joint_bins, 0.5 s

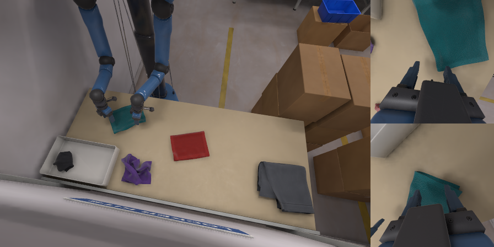R joints -14 14 93 -3 -97 38, 542 -111 101, 18 -1 -98, -40 -91 -7, 61. L joints -12 11 96 10 -99 -72, 511 87 99, 9 -19 -98, -99 -8 -7, 63. Torso joints 745. Base. Camera 976 496 1186, -41 -7 -91, -18 98 0

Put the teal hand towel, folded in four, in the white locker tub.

129 105 153 134 128 68 179 125 146 99 131 122 58 180 128 128 128 128
